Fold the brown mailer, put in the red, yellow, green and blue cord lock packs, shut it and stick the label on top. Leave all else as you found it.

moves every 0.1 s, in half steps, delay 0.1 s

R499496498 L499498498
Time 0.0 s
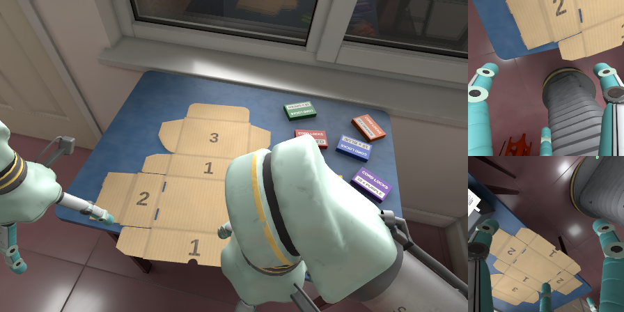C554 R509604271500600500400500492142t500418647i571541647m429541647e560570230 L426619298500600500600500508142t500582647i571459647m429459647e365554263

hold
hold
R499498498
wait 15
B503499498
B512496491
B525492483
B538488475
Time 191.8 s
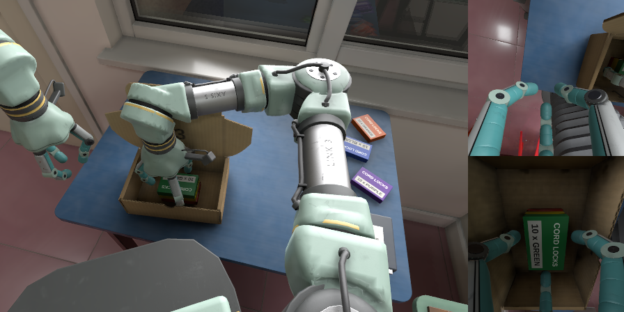C554 R467643332500600500440500420083t500450646i543525646m457525646e537581340 L419621331499600499587501550029t500523647i519489647m480489646e367547287

R517416484500490500500
R540392476500474500500
R586408474500446500500
R632440472500420500500
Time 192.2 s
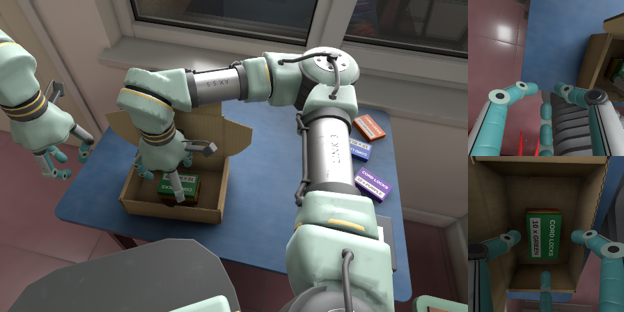C554 R469633331500600500444500417084t500450646i543525646m457525646e539574340 L418622331499600499587501550029t500523647i519489647m480489646e367547287

R667476473498402499500
R681492475498392499500
R685498476498388499500
R682500479500386500500
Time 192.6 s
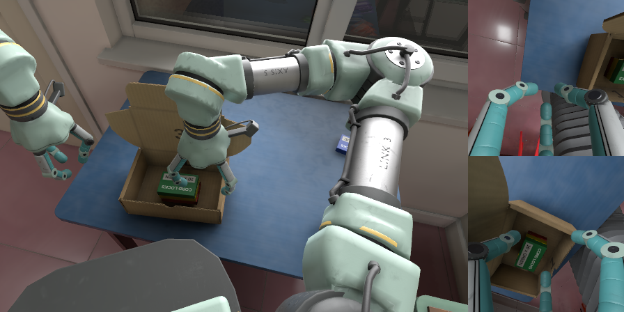C554 R496626326500600500495500400084t500450646i543525646m457525646e570567328 L419621331499600499587501550029t500523647i519489647m480489646e367547287

R674502493500390500500e658496369
R661506509501394498500
R649508532501398498500
R639514552501402498500
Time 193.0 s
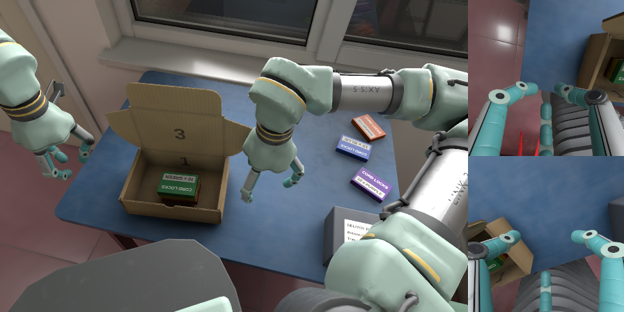C554 R520626326499600500546500411084t500450646i543525646m457525646e589567312 L419621331499600499587501550029t500523647i519489647m480489646e367547287

R632516571501404498500
R629518581501404498500
R630518587501402498500
R633520590501400498500
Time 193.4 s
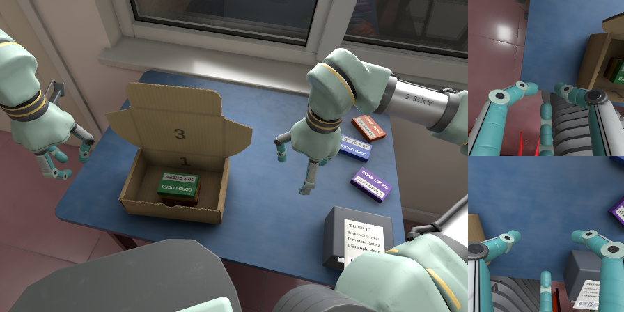C554 R542629335499600499585500447084t500450646i543525646m457525646e601571297 L419621331499600499587501550029t500523647i519489647m480489646e367547287

R636522593502396499500
R642522597502394499500
R643524599502392499500
R631532590502402499500e485492525
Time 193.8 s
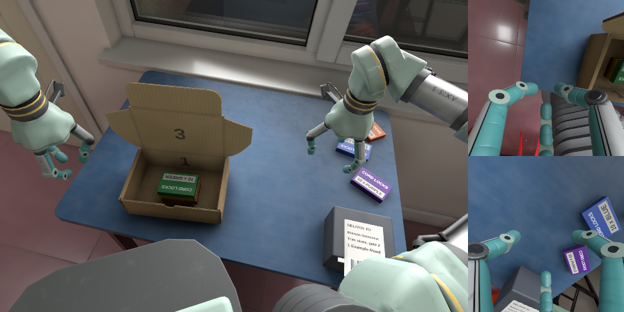C554 R564633351500600500600500499084t500450646i543525646m457525646e604574292 L419621331499600499587501550029t500523647i519489647m480489646e367547287

R610542575502414499500
R577548554502440499500
R545548531502462499500
R519536513
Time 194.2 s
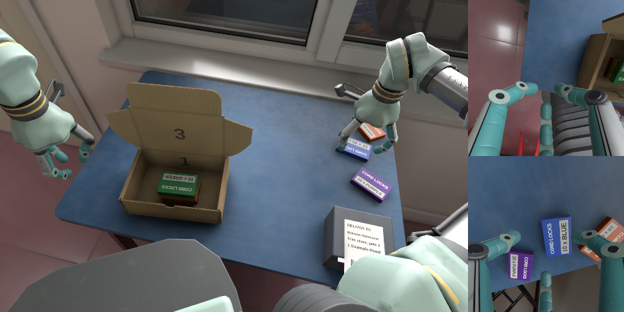C554 R583640364500600500589501546084t500450646i543525646m457525646e602573296 L419621331499600499587501550029t500523647i519489647m480489646e367547287

hold
hold
hold
hold
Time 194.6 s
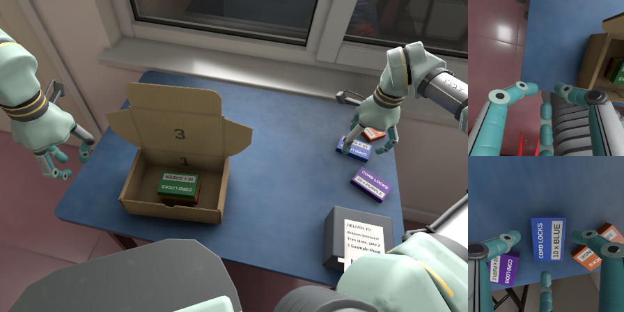C554 R586645366500600500585500553084t500450646i543525646m457525646e601574297 L419621331499600499587501550029t500523647i519489647m480489646e367547287

R509508496500498500500
R518522496
R519534497
R511538497500498500500
R505528497
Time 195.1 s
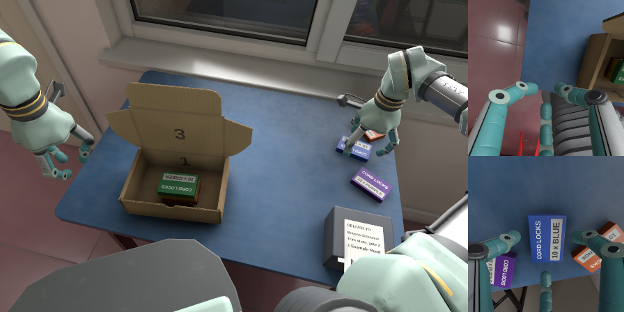C554 R588648366500600500584500554084t500450646i543525646m457525646e601575297 L419621331499600499587501550029t500523647i519489647m480489646e367547287

hold
hold
hold
hold
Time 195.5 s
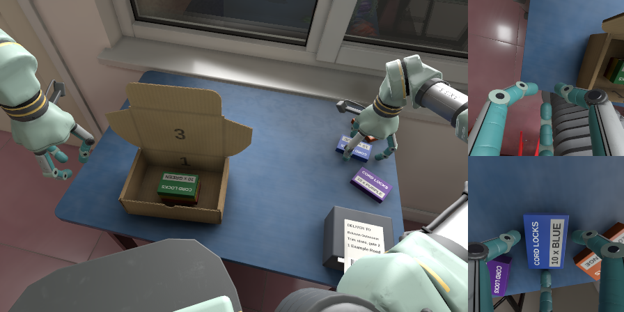C554 R588652366500600500584500554084t500450646i543525646m457525646e601576298 L419621331499600499587501550029t500523647i519489647m480489646e367547287

Rt500509500i493496500m508496500
Rt500512500i490494500m511494500
Rt500512500i490494500m511494500
Rt500512500i490494500m510494500
Rt500505500i496498500m510494500
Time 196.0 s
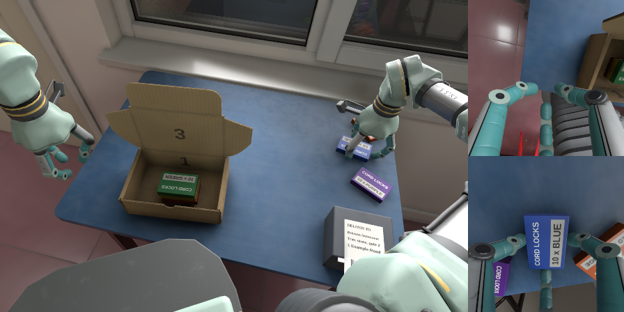C554 R588652366500600500584500554062t500461647i535520647m467519646e601576298 L419621331499600499587501550029t500523647i519489647m480489646e367547287

Rt500503499i495496499m503498499
Rt500507497i489492496m507496497
Rt500511497i485490495m511494496
hold
Ri487491496m510495497
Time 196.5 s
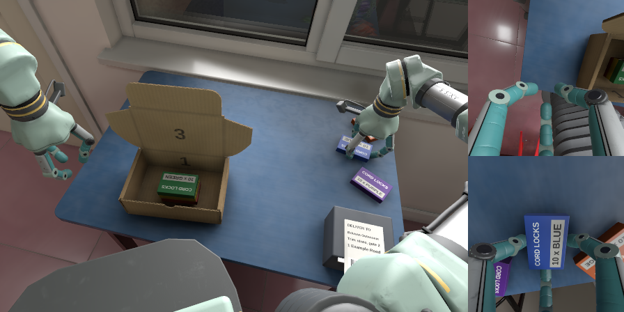C554 R588652366500600500584500554057t500463646i533520646m470517646e601576298 L419621331499600499587501550029t500523647i519489647m480489646e367547287

hold
Rt500510497
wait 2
R499474498
R495450495
R479416486501498498500
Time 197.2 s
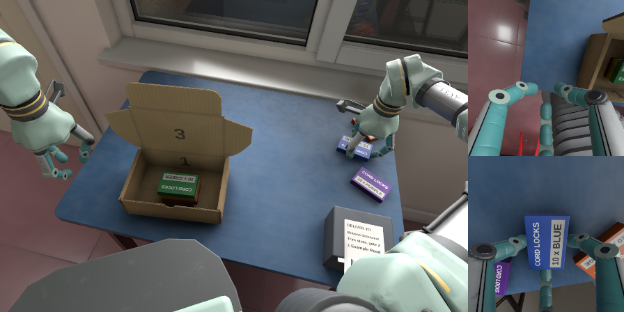C554 R588650366500600500584500554057t500463646i533520646m470517646e601576298 L419621331499600499587501550029t500523647i519489647m480489646e367547287

R458400470501496498500i487490496m510496497
R423410446501494498500
R390434425500490500500
R367456408498488499500
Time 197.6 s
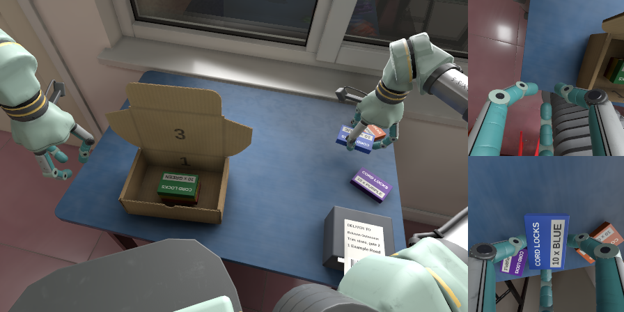C554 R579636359501600501582499557057t500463646i533520646m470517646e604574293 L419621331499600499587501550029t500523647i519489647m480489646e367547287

R356466403498486499500
R355472401498486499500
R355472401499486502500i488489496e486480521
R354474398499486502500e478470535
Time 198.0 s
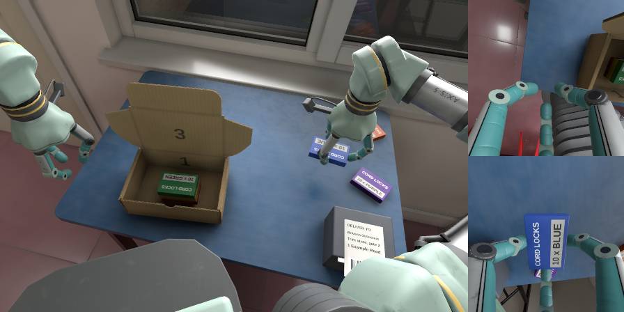C554 R559631346501600500578499562057t500463646i533519646m470517646e604574292 L419621331499600499587501550029t500523647i519489647m480489646e367547287

R353472400499486502500
R350474405498486501500
R345478416498486501500
R337482437498486501500
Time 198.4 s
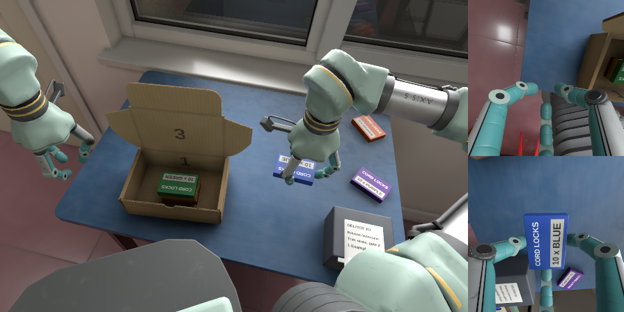C554 R536627331501600501573499568057t500463646i534519646m471517645e600569299 L419621331499600499587501550029t500523647i519489647m480489646e367547287

R329486460498486501500
R324492485499486502500
R319496503499486502500e330464624
R318498515499486502500
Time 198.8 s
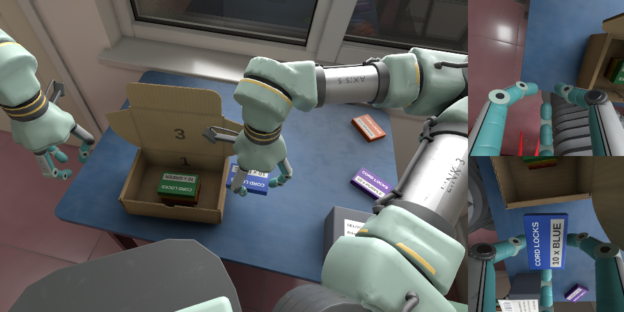C554 R510626325502600501568498573057t500463646i534519646m471517645e582561318 L419621331499600499587501550029t500523647i519489647m480489646e367547287

R321500518499486502500
R335512521499486502500
R355526521499488502500
R403548521499492502500
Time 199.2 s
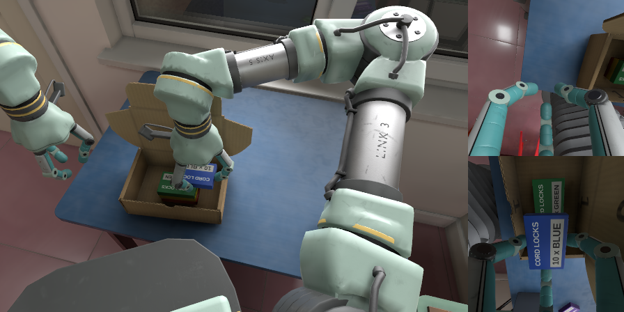C554 R482627329501600500562499578057t500463646i534519646m471517645e554557333 L419622331499600499587501550029t500523647i519489647m480489646e367546287

R447562519i487490496m508495498
R484562512
R498550506
R502530501
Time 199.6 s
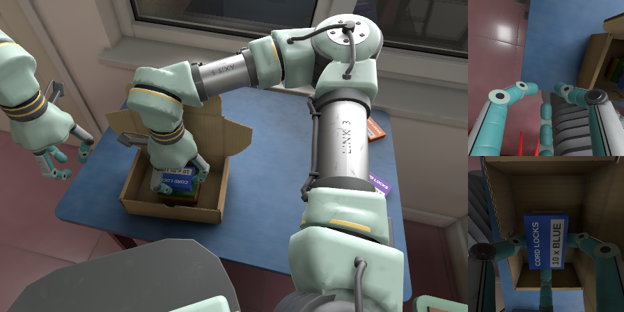C554 R473636332501600500560499580057t500463646i534519646m471517646e541562338 L418622331499600499587501550029t500523647i519489647m480489646e367546287

hold
hold
hold
hold
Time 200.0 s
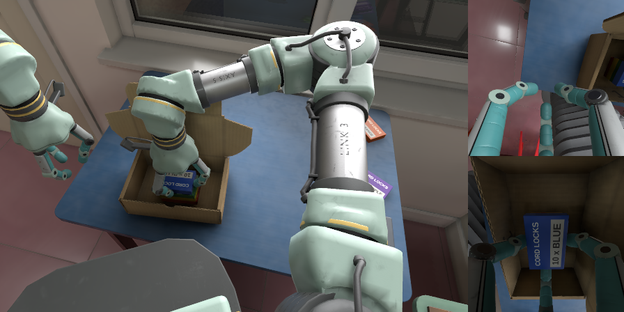C554 R473639332501600500560500580057t500463646i534519646m470517646e541565339 L419621331499600499587501550029t500523647i519489647m480489646e367546287

hold
hold
R500498500
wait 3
R501500498t500508498i490492497m506496498
Rt500503499i496497499m502499499
Rt500499500i501500500m499500500
Rt500498500i502501500m498501500
R501498498t500497500i503501500m497502500
Rt500496500i503502500m496502500
Rt500495500i504502500m494504500
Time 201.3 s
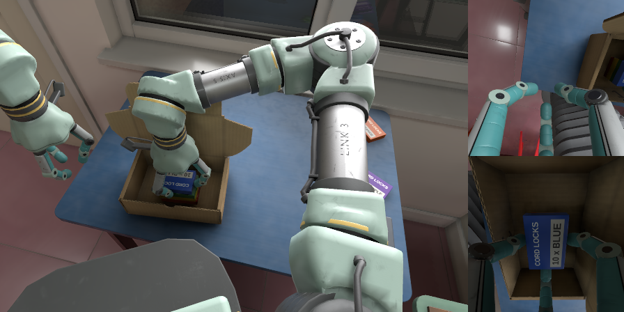C554 R473639332501600500560500580062t500460646i536520646m468518646e541565339 L419621331499600499587501550029t500523647i519489647m480489646e367546287

Rt500497500i502502500
Rm496502501
Rm498501501
R501494498 L498496499
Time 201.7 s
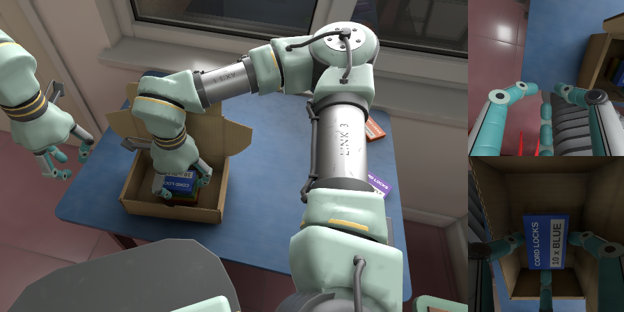C554 R473639332501600500560499580072t500456646i539522646m462522646e541565339 L419621331499600499587501550029t500523647i519489647m480489646e367546287

R500474494 L490494508
R503446488500502500500 L480488519500498500500
R517414476500520500500 L468484533501496498500
R537396464500544500500 L460480539
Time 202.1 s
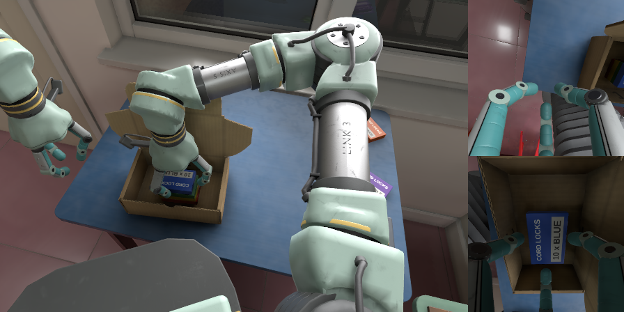C554 R473633331501600500561500579072t500456646i538522646m462522647e542561338 L416620334499600499586501551029t500523647i519489647m480489646e367546286

R563408453500576500500 L463482536502496499500
R583432448500600500500 L470484527
R590458450500606500500 L483490516
R584470457500598500500
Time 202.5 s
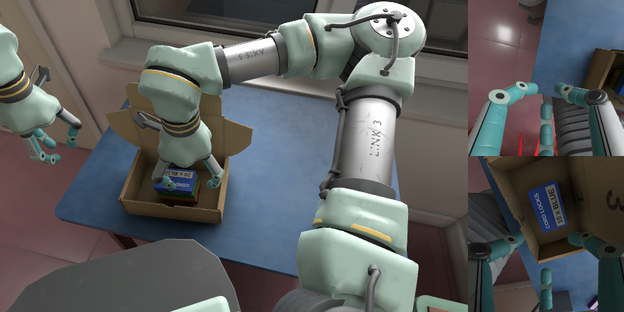C554 R483621324500600500587500550072t500456646i538522646m462522647e550556335 L411618339500600500585500552029t500523647i519489647m480489646e366546286

R565480466500576500500 L498496501500500500500
R544484475498554499500
R525490484498532499500
R511494491
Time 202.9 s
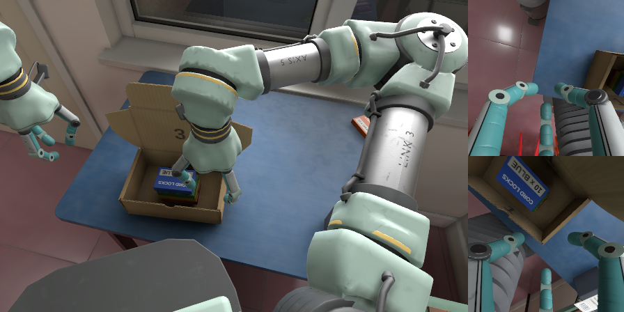C554 R493618319500600500599500510072t500456646i538522646m462522647e562557330 L411618340500600500585500552029t500523647i519489647m480489646e366546286

hold
hold
hold
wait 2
B499502496
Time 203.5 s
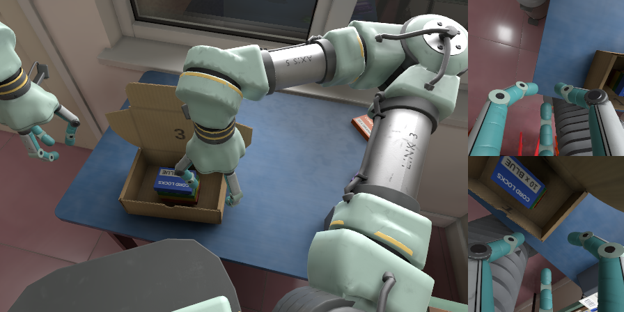C554 R494618319500600499600500506072t500456646i538522646m462522647e563557329 L411618340500600500585500552029t500523647i519489647m480489646e366546286

B494509483
B488518465
B482528448
R496494491502500499500 B479535437
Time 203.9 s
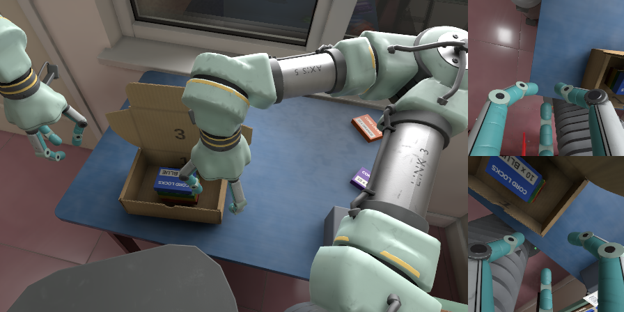C554 R497618314500600499600500500072t500456646i538522646m462522647e565557322 L415618340500600500588500547029t500523647i519489647m480489646e367546288

B476539430
B477539429
B478535433
B482529444
